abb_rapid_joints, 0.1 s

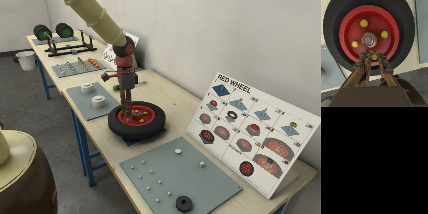R joints -28 10 30 99 0 41 20, 490 245 99, 0 -1 -100, 15 -99 1, 19. Torso joints 236. Base. Camera 461 -579 612, 18 84 -52, 98 -19 3
MoveAbsJ [-28.1,10.1,29.7,99.3,-0.4,40.8,19.6], vmax, fine, tool0;
g_MoveTo 18.6;
Set_torso [236.3];
Set_base [0.0,0.0,0.0];

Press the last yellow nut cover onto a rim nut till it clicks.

MoveAbsJ [-28.1,10.5,30.3,99.4,-0.1,39.5,19.3], vmax, fine, tool0;
g_MoveTo 10.7;
Set_base [-0.1,0.0,0.0];
